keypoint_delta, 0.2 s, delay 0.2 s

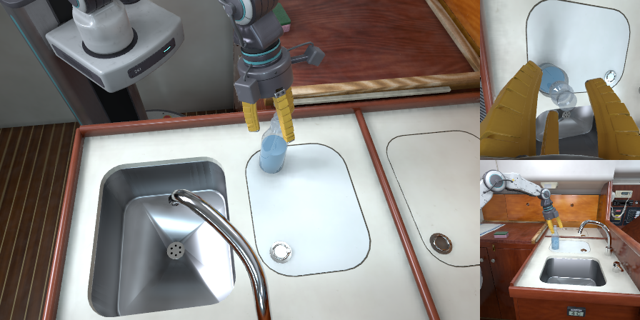R 76 505 391, 24 95 -22, 39 -30 -87, 65. Camera 1526, 1 85 53, 100 -1 0

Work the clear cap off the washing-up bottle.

R514503488461497505490520538
